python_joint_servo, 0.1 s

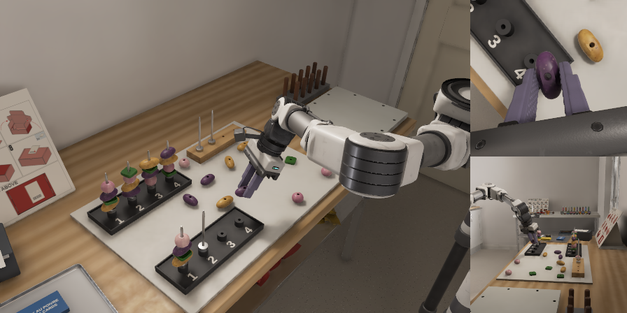R joints -75 106 101 131 -70 -79 70, 657 144 931, 28 32 -91, 76 -64 1, 24. Torso joints 671. Base. Camera 304 924 1643, 36 -73 -58, -88 -47 5
arm.servo_j([-1.313, 1.842, 1.755, 2.286, -1.228, -1.377, 1.226])
arm.gripper.move(0.024)
torso.move(0.671)
base.move(0.000, 0.000, 0.000)

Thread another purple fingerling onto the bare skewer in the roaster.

arm.servo_j([-1.369, 1.876, 1.703, 2.194, -1.316, -1.414, 1.246])
arm.gripper.move(0.021)
